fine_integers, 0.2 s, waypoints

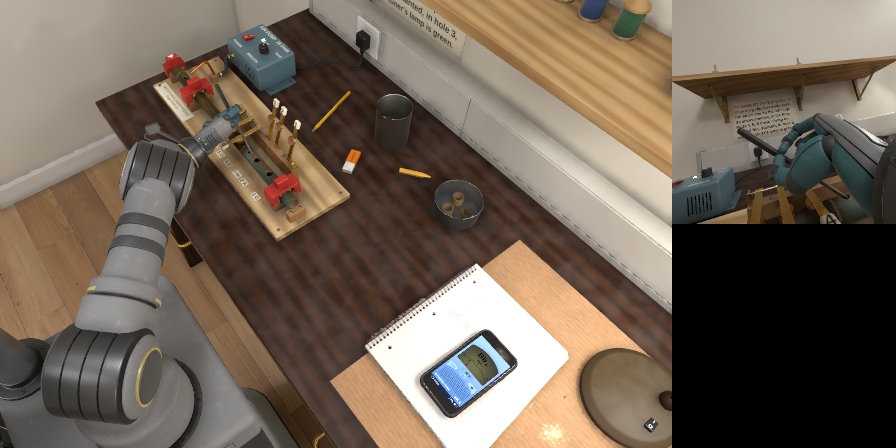R 462 475 108, 74 62 -27, 66 -56 51, 0, tips 16 30 91, 17 46 92, 5 38 52. Base. Camera 157 -303 884, 33 45 -83, 80 -60 0
46234,47490,10784,-19750,-14353,-18380,0,1610,3009,9056,1723,4560,9227,542,3783,5239,0,0,0

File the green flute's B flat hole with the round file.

46229,46995,10425,-19741,-14355,-18391,8,1692,3726,8728,1750,3855,8803,539,3788,5233,-2,1,0
